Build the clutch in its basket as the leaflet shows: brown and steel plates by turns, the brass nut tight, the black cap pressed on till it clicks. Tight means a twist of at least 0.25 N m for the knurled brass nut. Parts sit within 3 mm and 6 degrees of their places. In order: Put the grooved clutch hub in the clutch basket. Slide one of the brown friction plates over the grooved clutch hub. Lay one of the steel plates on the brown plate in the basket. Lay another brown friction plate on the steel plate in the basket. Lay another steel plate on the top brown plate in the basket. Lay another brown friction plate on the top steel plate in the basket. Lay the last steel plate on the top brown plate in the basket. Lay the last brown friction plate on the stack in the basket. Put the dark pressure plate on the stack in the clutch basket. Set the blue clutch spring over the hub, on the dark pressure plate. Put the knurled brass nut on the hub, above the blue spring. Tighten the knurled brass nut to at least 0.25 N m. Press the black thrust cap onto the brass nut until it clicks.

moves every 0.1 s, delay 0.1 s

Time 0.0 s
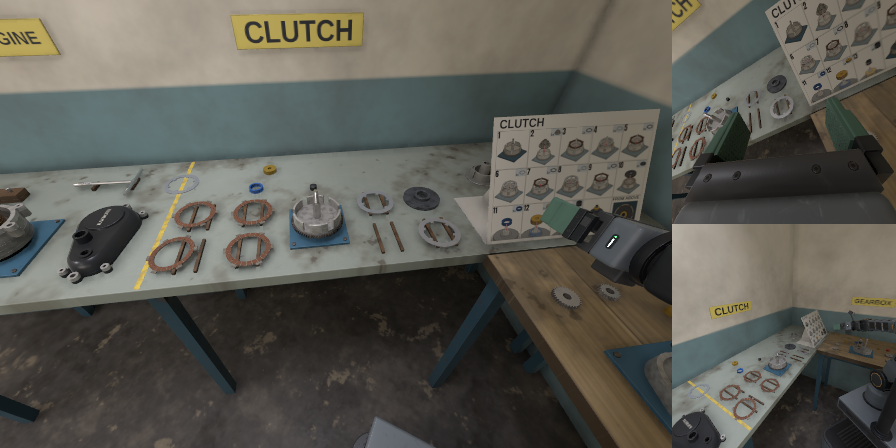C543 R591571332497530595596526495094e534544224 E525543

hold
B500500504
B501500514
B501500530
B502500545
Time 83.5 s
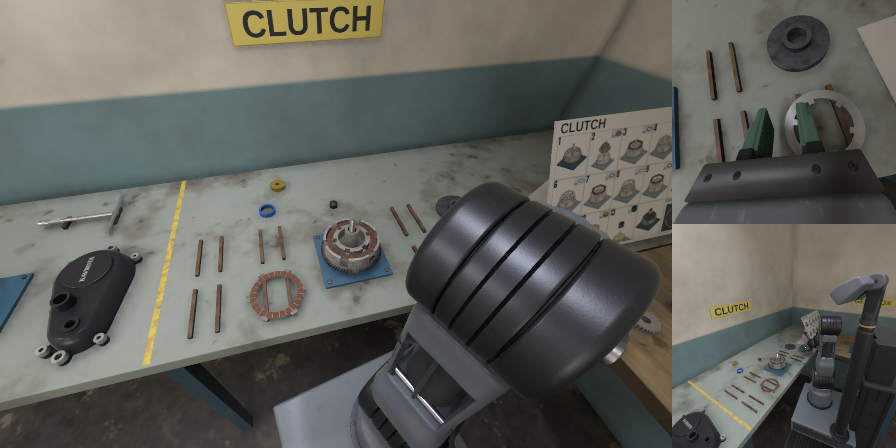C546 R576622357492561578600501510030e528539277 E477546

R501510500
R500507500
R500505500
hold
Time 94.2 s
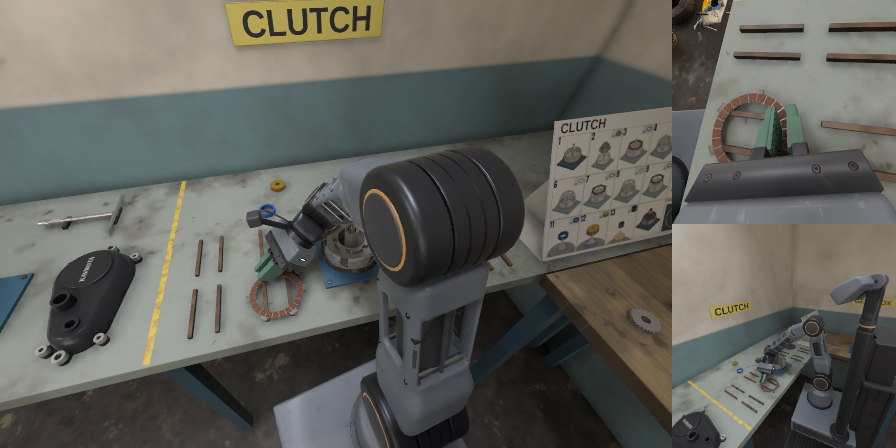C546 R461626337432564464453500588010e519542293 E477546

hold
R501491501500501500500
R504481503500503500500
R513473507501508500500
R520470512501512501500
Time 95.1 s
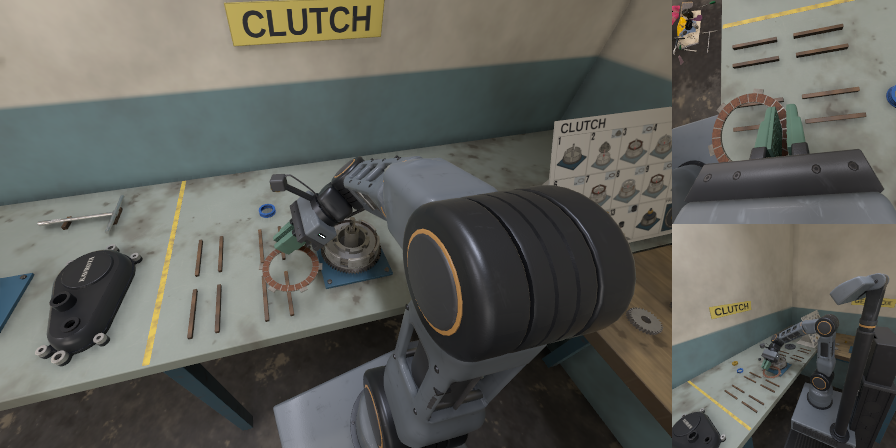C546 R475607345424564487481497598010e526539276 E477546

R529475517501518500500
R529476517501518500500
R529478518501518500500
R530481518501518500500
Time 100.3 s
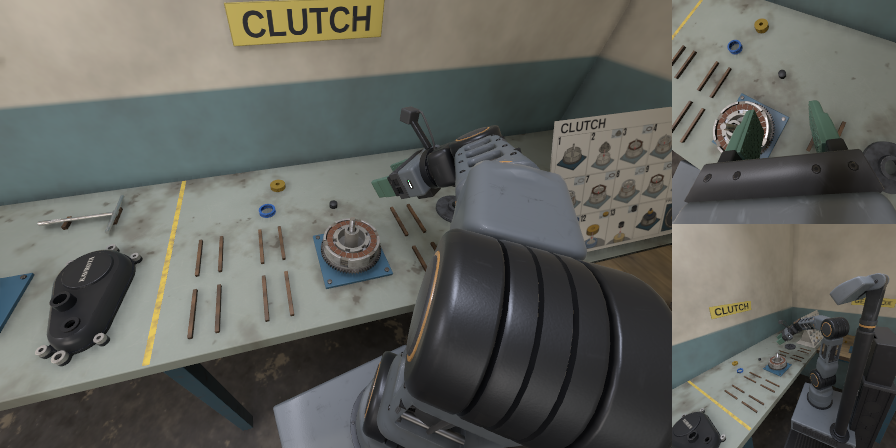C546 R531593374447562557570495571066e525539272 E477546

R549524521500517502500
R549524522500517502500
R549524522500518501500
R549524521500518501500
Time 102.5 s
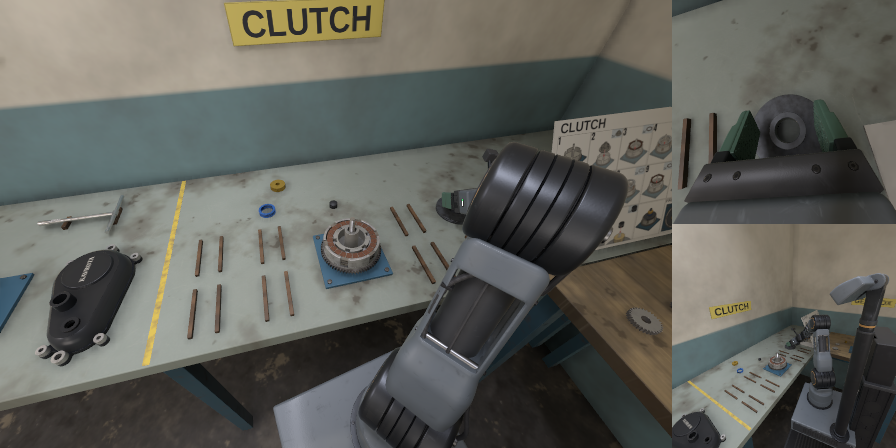C546 R580623395484559579598501519068e545546300 E477546

R500504500
R500502500
hold
hold
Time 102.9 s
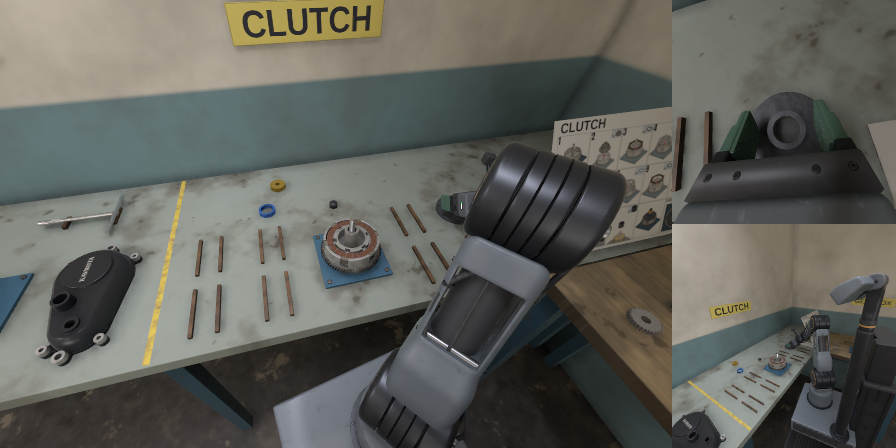C546 R580624395484559579598501519068e546546300 E477546

R499500500500500500460
R499500500500500500460
R500500500500500500460
hold
hold
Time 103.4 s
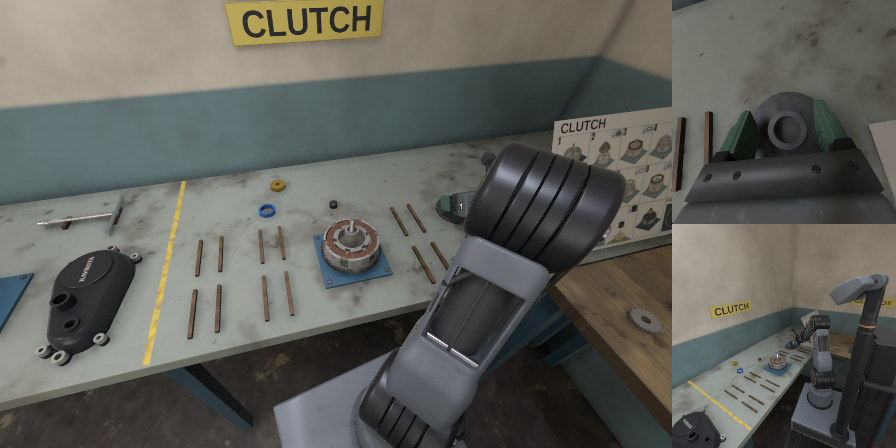C546 R580624395484559579598501519062e546546300 E477546

R500500500500500500460
R500500500500500500460
R500500500500500500490
R500500500500500500490
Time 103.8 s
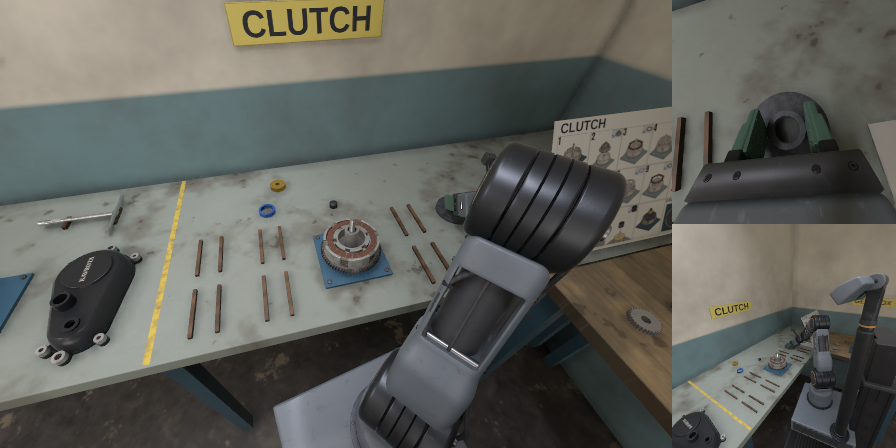C546 R580624395484559580598501519047e546546300 E477546

R500500500500500500490
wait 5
R498491499500499500500
R494482497500498500500
R483476492500495500500
R472475486500491500500
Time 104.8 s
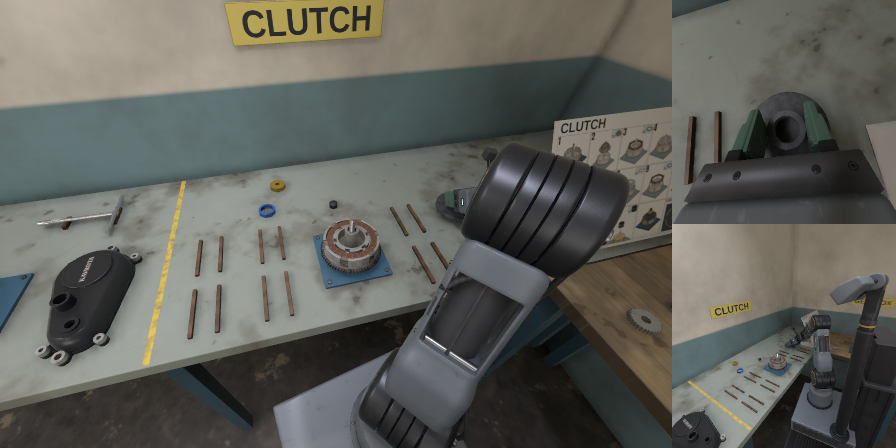C546 R577618393482559579597501522047e542544297 E477546

R463476481500487500500
R458477478500485500500
R455479478500484500500
R455479477500484500500
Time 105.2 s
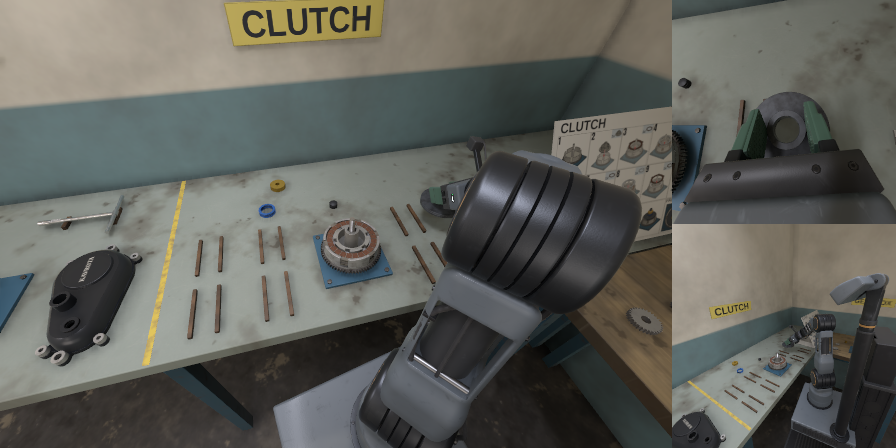C546 R560609384466559573591500542047e533540286 E477546

R456479477500485500500
R456479477500485500500
R455479477500484500500
R455479476500484501500
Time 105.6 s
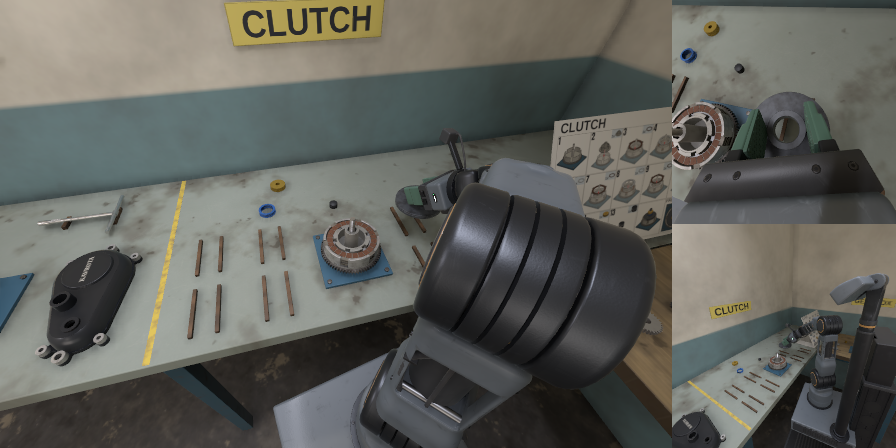C546 R541600374452559564580500560047e525539274 E477546

R456479477500484501500
R459481478500485500500
R466484482500488500500
R471487484500490501500
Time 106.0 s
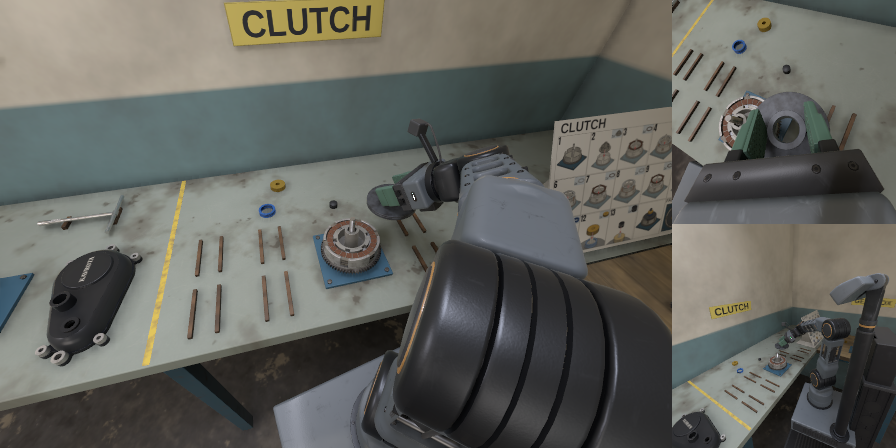C546 R524592365440559553566500575047e521540264 E477546

R472493485500490500500
R471498484500489500500
R472500485500490500500
R475503486500491501500
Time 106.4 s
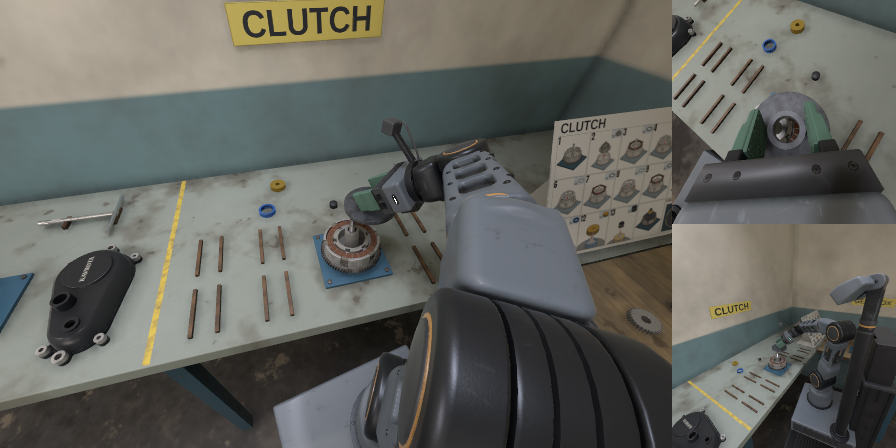C546 R512591359432559544554500584047e521541258 E477546

R481510489500493501500
R488518493500495500500
R494521497
R498520499
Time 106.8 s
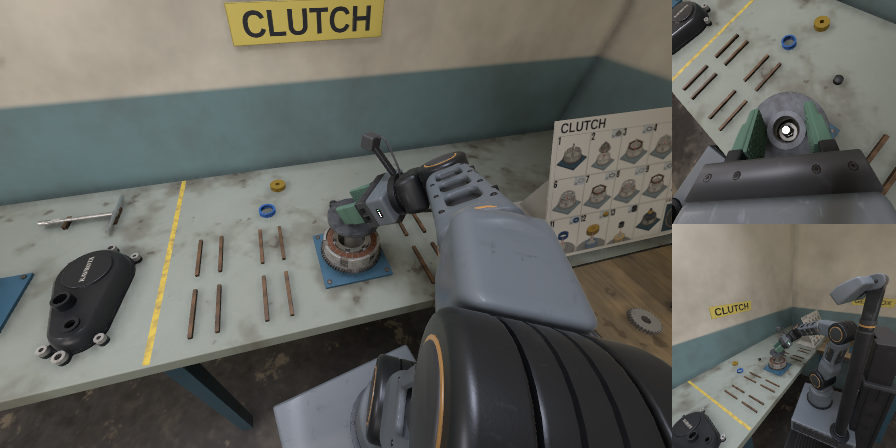C546 R506597355429559538547500588047e522541258 E477546

R500514499
R500508499
R500504500
hold
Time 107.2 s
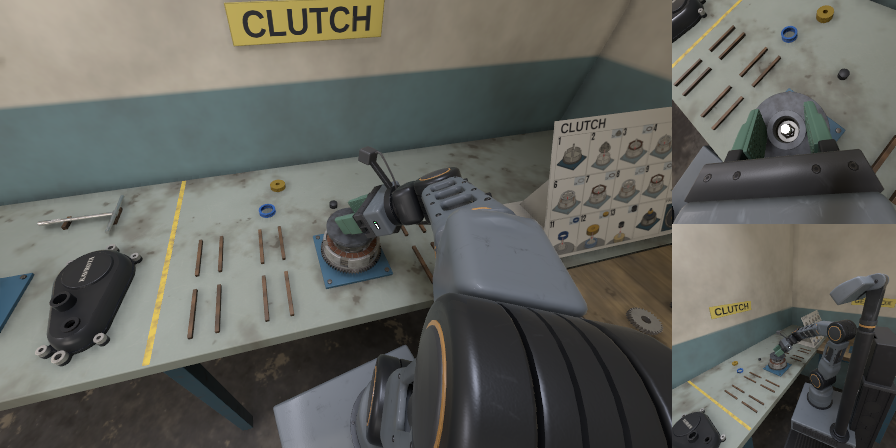C546 R505602355429559538547500588047e522541259 E477546

hold
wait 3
R501501499500500501500
R501502499
R501503500
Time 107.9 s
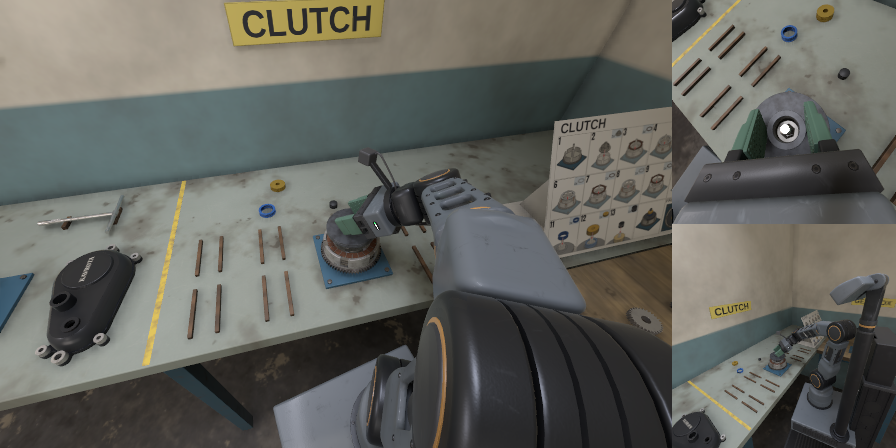C546 R506602355429559538547500588047e522541260 E477546

R500503500499500500500
R500504500
R500505500
R500505500
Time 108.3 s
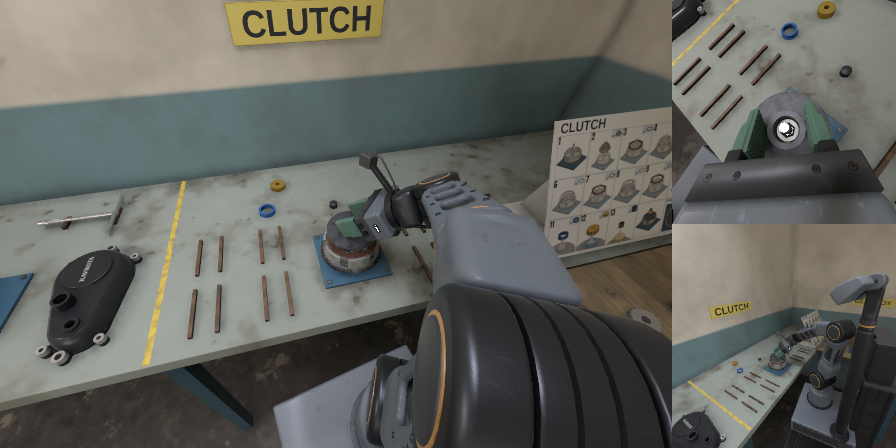C546 R506604355429559538547501588047e523541261 E477546

R500505500
R500506500
R501506500
R501505499
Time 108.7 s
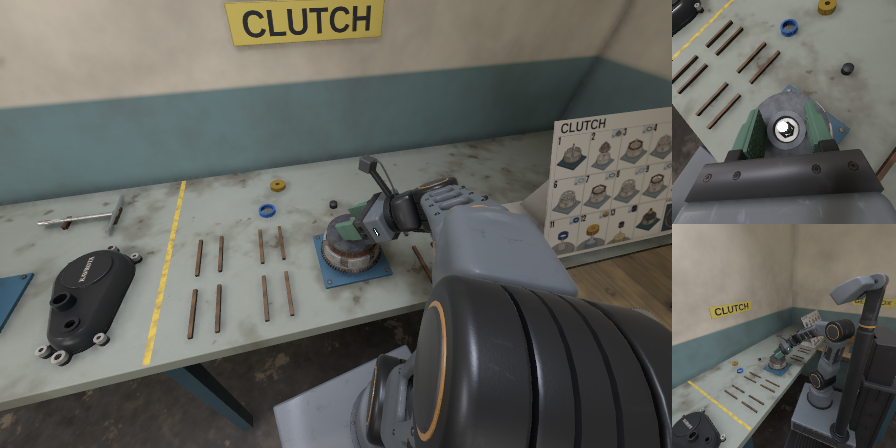C546 R506607355429559538547501588047e523540262 E477546

R500505499
R500505500
R500504500
R500503500
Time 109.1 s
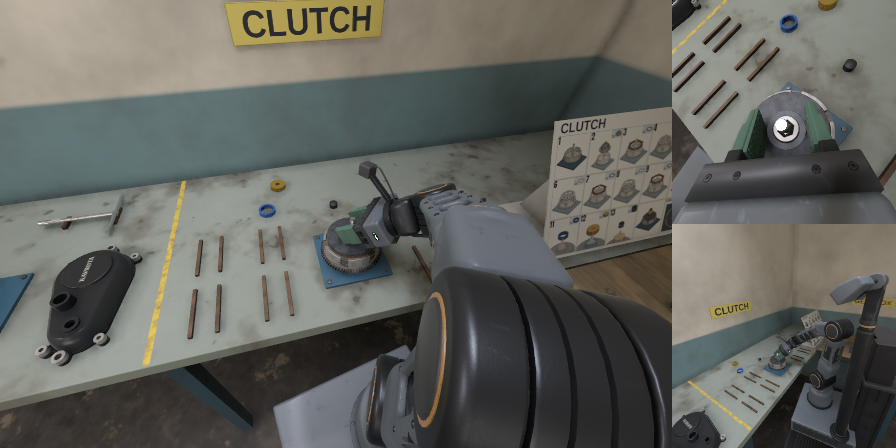C546 R506609355429559538547501588047e523540263 E477546

R500501500
hold
hold
R500500500500500500515
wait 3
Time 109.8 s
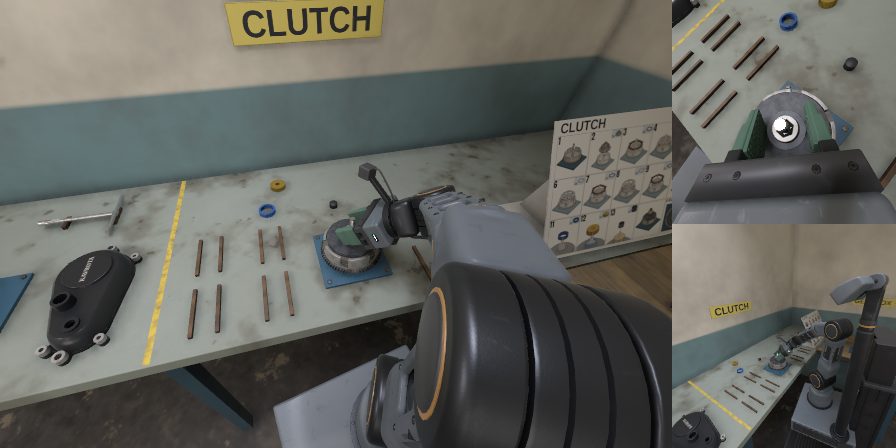C546 R506610355429559538547501588047e523540263 E477546

hold
hold
hold
hold
R498492501
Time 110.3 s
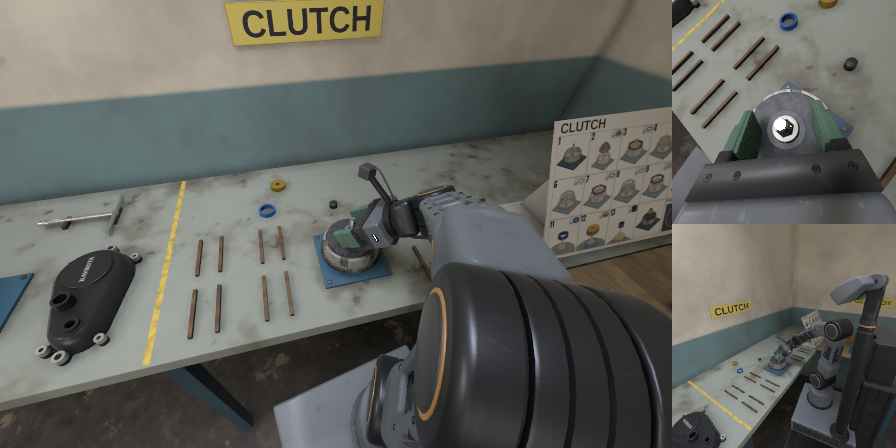C546 R506609355429559538547501588062e523540263 E477546

R495484504
R485481511
R475482517
R470484520500501500500
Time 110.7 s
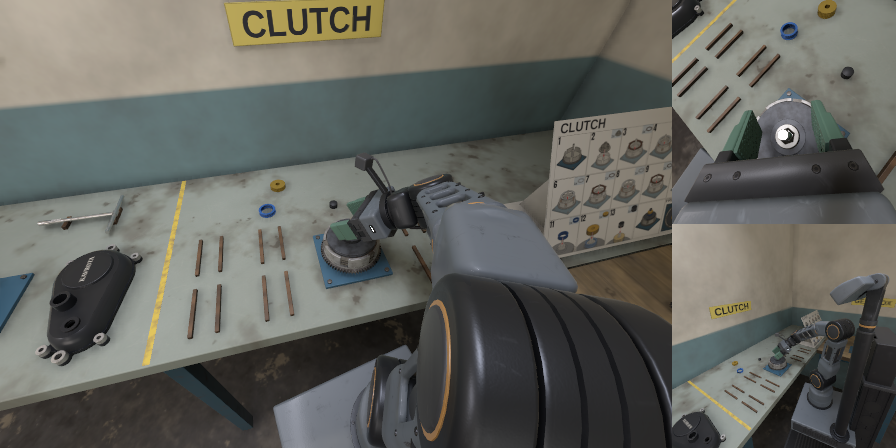C546 R501603358429559538547501588062e525540263 E477546

R470486521501501500500
R473493519
R475499517
R474507517500501501500
